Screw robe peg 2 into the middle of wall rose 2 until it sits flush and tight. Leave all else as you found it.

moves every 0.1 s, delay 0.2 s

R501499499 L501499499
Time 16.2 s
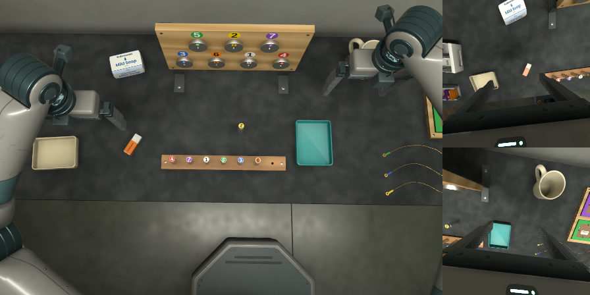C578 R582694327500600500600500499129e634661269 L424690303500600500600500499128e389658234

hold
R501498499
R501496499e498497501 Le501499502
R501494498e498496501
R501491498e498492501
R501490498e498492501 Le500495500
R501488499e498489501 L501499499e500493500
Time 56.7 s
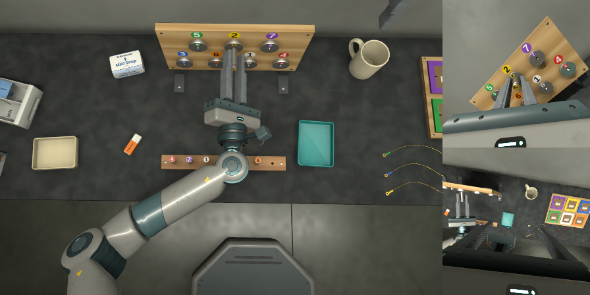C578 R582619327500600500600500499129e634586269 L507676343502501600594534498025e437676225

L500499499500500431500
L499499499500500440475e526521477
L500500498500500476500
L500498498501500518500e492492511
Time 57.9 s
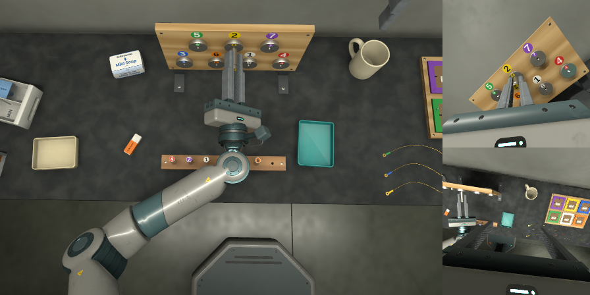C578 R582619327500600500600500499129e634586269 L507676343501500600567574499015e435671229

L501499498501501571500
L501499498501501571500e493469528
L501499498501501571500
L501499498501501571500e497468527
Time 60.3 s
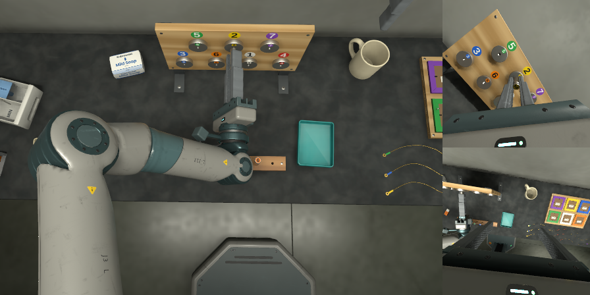C578 R582619327500600500600500499129e634586269 L507676343502500600541409499015e446615271

hold
hold
L499499498500499479510e494510496
L500499498499499458500
L500499498499500440500
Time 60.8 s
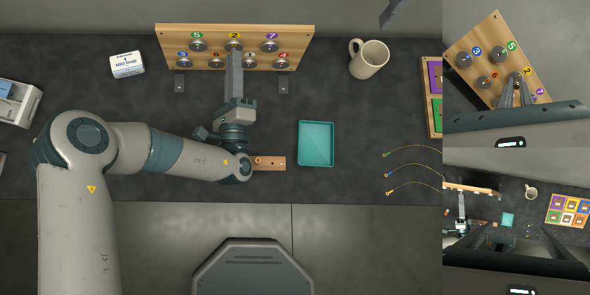C578 R583619327500600500600500499129e635586269 L507676343502500600541409499018e446616271

L500498499499500433500
L499499499500500430500e478536479
L499499499500500429500
L500499499500500429500
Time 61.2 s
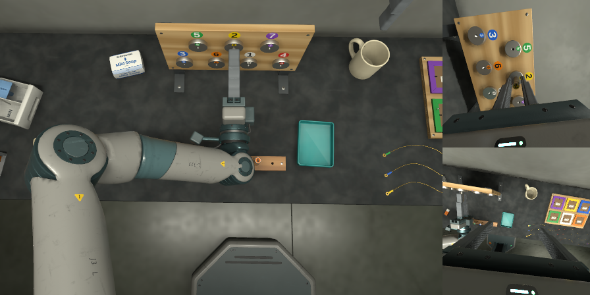C578 R582619327500600500600500499129e634586269 L507676343501501600476403501025e438627265

L500498499500500430500
L500498499500500430500e488533477
L500499498500501430500
L499499499500501429500
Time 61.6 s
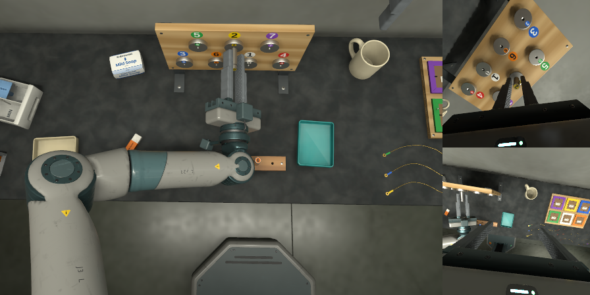C578 R582619327500600500600500499129e634586269 L507676343500501600408462501025e432639257

L499499499500500429500e495531477
L500499499499500429500
L500499498499500429500
L500499498499500429500e501530476
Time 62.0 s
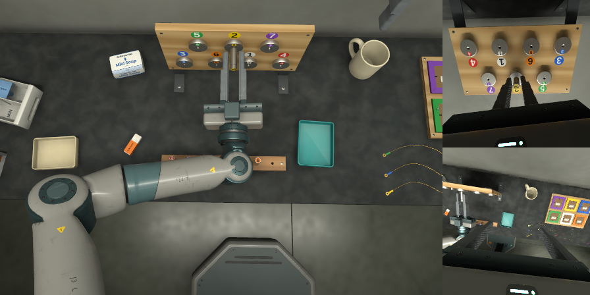C578 R582619327500600500600500499129e634586269 L507676343501501600405533501025e430649249

L500498498500500429500
L500498499500500429500e506528477
L500499499499500430500
L500499499499500430500e509528476
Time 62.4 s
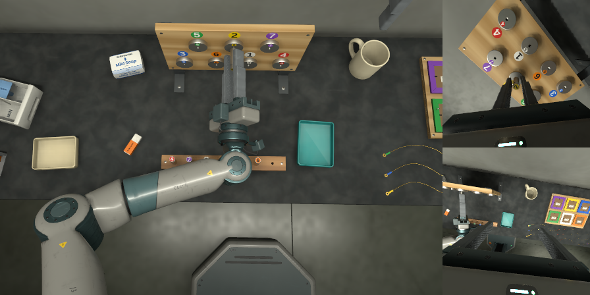C578 R582619327500600500600500499129e634586269 L507676343501500600460592500025e430659240

L500499498499500429500
L500499498499500429500e514528475
L500499498499500429500
L500499498499500429500e518526475
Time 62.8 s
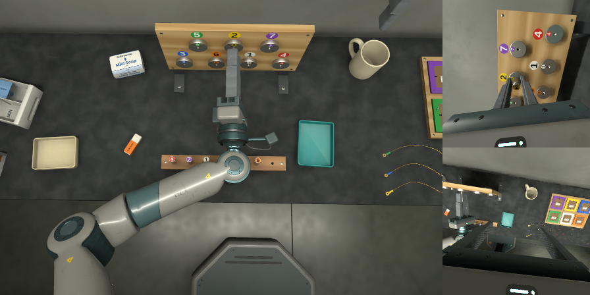C578 R582619327500600500600500499129e634586269 L507676343502500600540591499025e433669231

L500499498499499429500
L499499499499499429500e523526474
L500499499499500430500
L500499499499500432500e528524474
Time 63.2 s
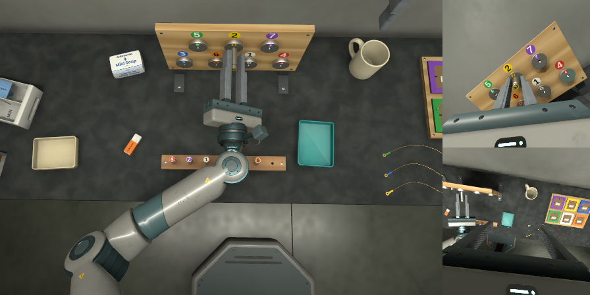C578 R582619327500600500600500499129e634586269 L507676343501501600598522498025e440678222

L500499498499500441475
L499499498500500477500e511507493
L499498499501500518500
L500498499502500551500e478480525
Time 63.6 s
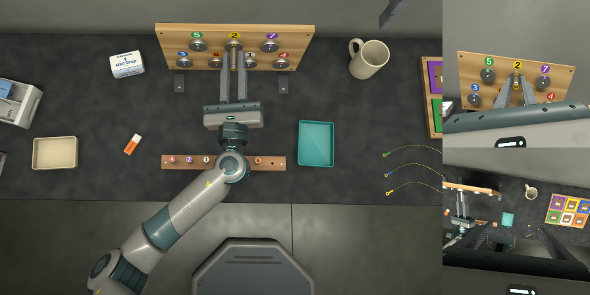C578 R582619327500600500600500499129e634586269 L507676343502501600591458499015e447685214

L500498499502500565500
L500498499502500569500e476473532
L500498499502500571500
L500498499502501571500e480471531
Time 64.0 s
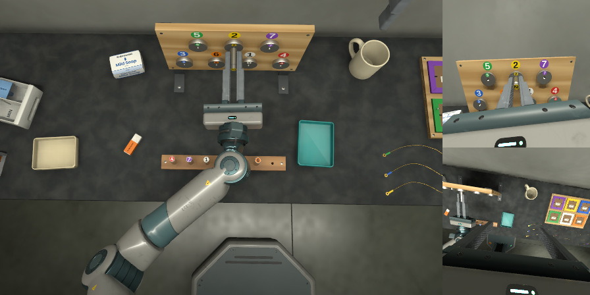C578 R582619327500600500600500499129e634586269 L507676343501501600600509499015e440679222

L500498499502501571500
L500498499502501571500e486470530
L501499499502501571500
L501499499501501571500e490469529
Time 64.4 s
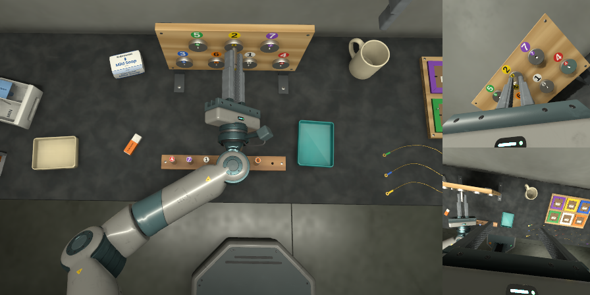C578 R582619327500600500600500499129e634586269 L507676343501500600561579499015e434669231

L501499499501501571500
L501499498501501571500e494468528
L501499498501501570500
L501499498501501570500e498468527
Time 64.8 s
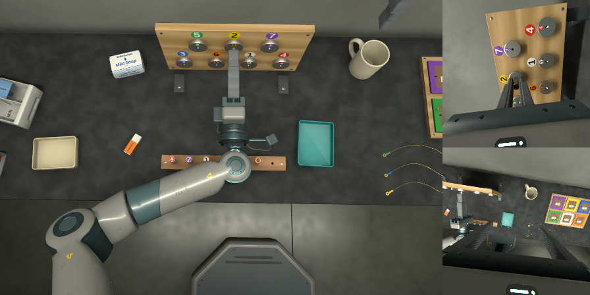C578 R582619327500600500600500499129e634586269 L507676343501500600483599500015e431660240

L501499499501501570500
L500499499500501571500e502468527
L500499499500500571500
L500499499500500571500e506467526
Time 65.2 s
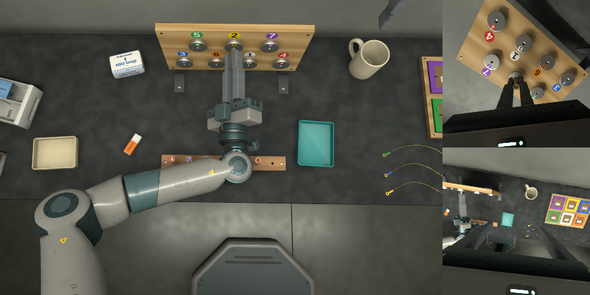C578 R582619327500600500600500499129e634586269 L507676343501499600416555501015e430650249

L500499499500500570500
L500499499500500570500e511465525
L500499499500500570500
L500499499500500571500e517464525
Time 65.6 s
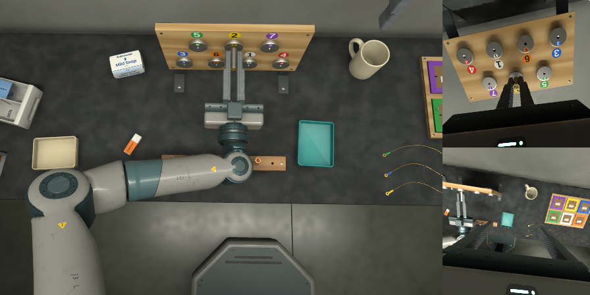C578 R582619327500600500600500499129e634586269 L507676343501499600403476501015e432639257

L500499498501499571500
L500499499501499571500
L500499499501499570500e525465522
L500499499501499568500
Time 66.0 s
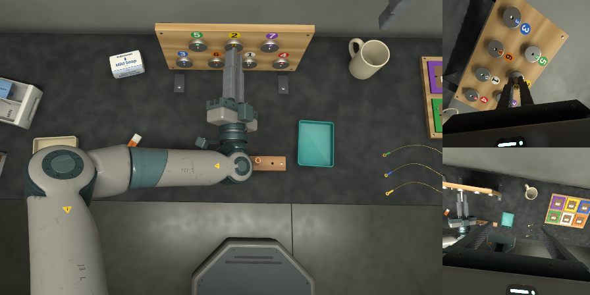C578 R582619327500600500600500499129e634586269 L507676343502499600452412500015e437627265

L499499499501499562500
L499499499501499544500
hold
hold
